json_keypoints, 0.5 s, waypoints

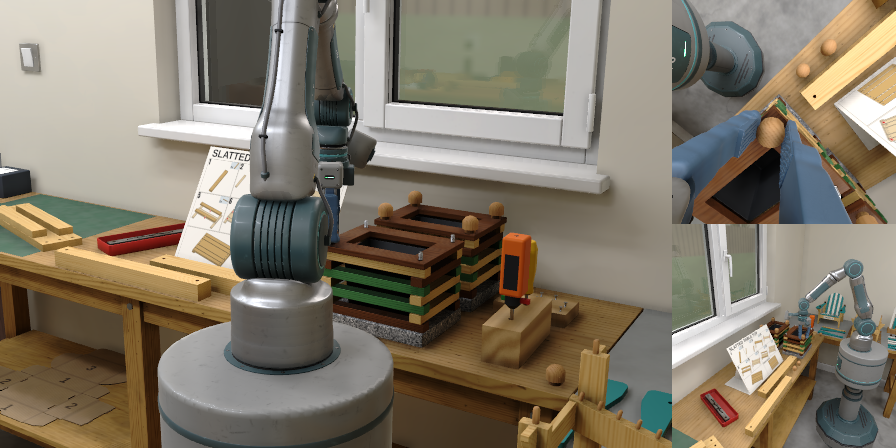R 469 34 182, -1 0 -100, 98 20 -1, 30. Base. Camera -1107 -351 647, 94 22 -27, 23 -97 0
{"arm": {"points": [470.3, 33.1, 301.9, 444.7, 28.6, 182.1, 493.9, 38.7, 181.8]}, "base": [0.0, 0.0, 0.000]}

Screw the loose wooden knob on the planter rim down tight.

{"arm": {"points": [464.4, 17.4, 303.2, 452.4, 34.2, 183.4, 474.5, 1.5, 183.1]}, "base": [-0.1, -0.1, 0.000]}
